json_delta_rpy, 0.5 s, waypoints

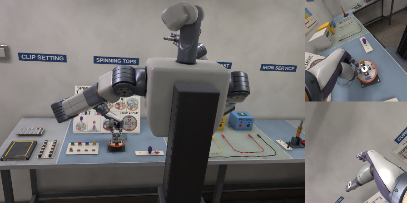R 570 -31 1431, 50 86 11, 86 -51 8, 96, tips 15 -12 123, 21 106 124, 4 106 125, -13 107 122, -28 104 102. L 444 242 880, -27 -8 -96, -10 99 -5, 4, tips 15 -32 125, 16 -58 126, 7 -44 72, -10 -40 64, -21 -39 58. Base. Camera -884 260 1594, 92 -14 -35, -13 -99 8

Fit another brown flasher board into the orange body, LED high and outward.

{"right": {"position": {"x": 0.4, "y": -0.6, "z": -0.2}}, "left": {"position": {"x": 0.1, "y": 1.0, "z": -3.2}, "rotation": {"roll": 0.1, "pitch": 0.0, "yaw": 0.2}, "grip": 0.00, "thumb": {"thumb_x": 0.2, "thumb_y": -2.6, "thumb_z": -0.6}, "index": {"index_x": -0.1, "index_y": 2.9, "index_z": -0.9}, "middle": {"middle_x": 0.0, "middle_y": 0.0, "middle_z": -0.1}, "ring": {"ring_x": -0.1, "ring_y": -0.1, "ring_z": -0.2}, "little": {"little_x": -0.5, "little_y": 0.0, "little_z": 0.5}}, "base": {"forward": 0.0, "left": 0.2, "turn_left": 0.0}}
